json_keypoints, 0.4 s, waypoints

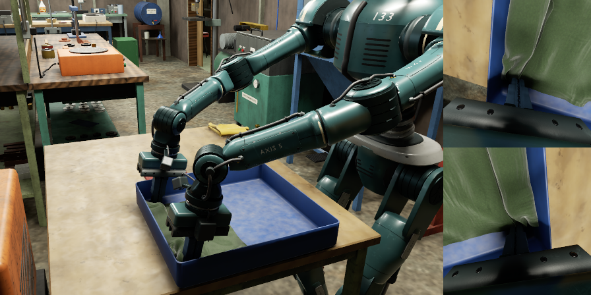R 628 -105 19, 20 -1 -98, 98 -5 20, 2. L 649 160 19, 21 -2 -98, -98 8 -21, 2. Base. Camera 891 757 518, -43 -83 -37, -89 45 2
{"right": {"points": [604.6, -103.4, 136.8, 617.7, -104.4, 17.0, 638.9, -105.5, 21.3]}, "left": {"points": [624.4, 162.5, 136.7, 638.6, 161.2, 17.1, 659.8, 159.5, 21.6]}, "base": [0.0, 0.0, 0.000]}

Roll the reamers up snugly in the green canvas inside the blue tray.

{"right": {"points": [603.6, -106.6, 136.2, 613.8, -109.2, 16.1, 636.2, -110.6, 20.2]}, "left": {"points": [622.8, 164.5, 136.3, 634.8, 165.5, 16.3, 657.2, 163.6, 20.8]}}
